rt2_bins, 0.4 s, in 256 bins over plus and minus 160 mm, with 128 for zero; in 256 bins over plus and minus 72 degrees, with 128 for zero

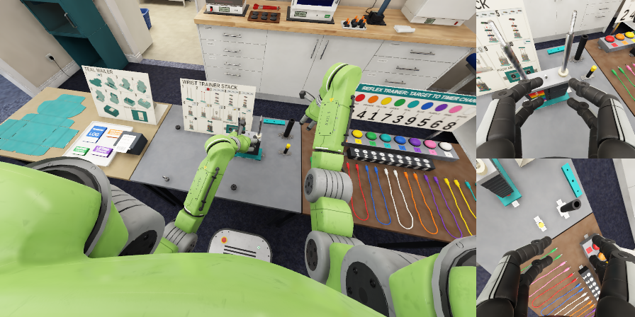R 634 -193 275, 26 0 -96, 84 -49 23, 63, tips 18 -13 146, 18 66 147, -18 66 147, -18 -13 147. L 530 55 229, 73 -25 -64, -32 -95 1, 39, tips 18 27 147, 18 -28 147, -18 -28 147, -18 28 146. Base. Camera 98 12 796, 49 10 -86, 19 -98 0

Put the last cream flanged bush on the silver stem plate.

0 128 128 128 128 128 128 128 128 128 128 128 128 128 128 128 128 128 128 128 138 197 93 126 134 104 176 128 128 128 128 128 128 128 128 128 128 128 128 128 128 128
